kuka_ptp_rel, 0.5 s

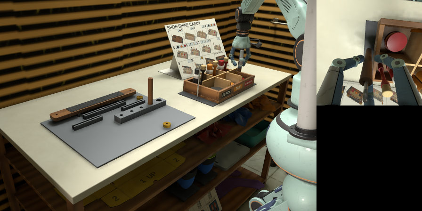R joints 39 44 78 3 52 -107, 444 -382 90, -3 -3 -100, 39 92 -4, 28, tips 0 -22 146, 19 11 146, -19 11 146. Torso joints 271. Base. Camera -284 945 527, 64 -64 -43, -70 -71 2

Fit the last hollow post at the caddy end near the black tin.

PTP_REL {A1 0.34, A2 -3.50, A3 -0.74, A4 -0.13, A5 4.25, A6 -0.06}
GRIP(27.8)
